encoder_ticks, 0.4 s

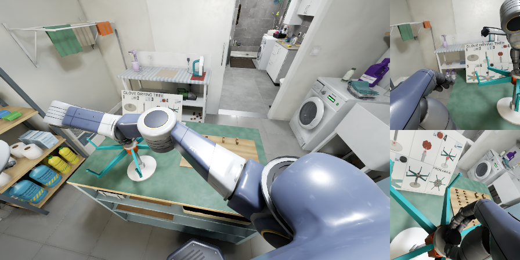R joints -28 93 -98 16 65 -110 113, 596 25 1096, -3 -3 -100, 25 -97 3, 23, tips 14 28 124, 23 65 125, 6 67 125, -10 42 56, -22 42 51. L joints 5 106 108 83 -56 -112 -87, 515 351 1168, 15 -58 -80, -92 21 -32, 96, tips 15 12 123, 21 -106 124, 4 -106 125, -13 -107 122, -28 -104 102. Torso joints 665. Base. Camera 106 -39 1531, 63 -36 -69, -50 -87 0
1727,3105,929,2231,2785,800,3331,23,14,28,124,23,65,125,6,67,125,-10,42,56,-22,42,51,2109,3258,3277,2993,1409,772,1061,96,15,12,123,21,-106,124,4,-106,125,-13,-107,122,-28,-104,102,665,0,0,2048

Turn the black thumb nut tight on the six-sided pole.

1744,3108,930,2268,2785,804,3334,28,14,24,124,25,67,126,6,70,126,-11,42,56,-22,42,51,2109,3258,3277,2992,1409,772,1061,96,15,12,123,21,-106,124,4,-106,125,-13,-107,122,-28,-104,102,665,0,0,2048
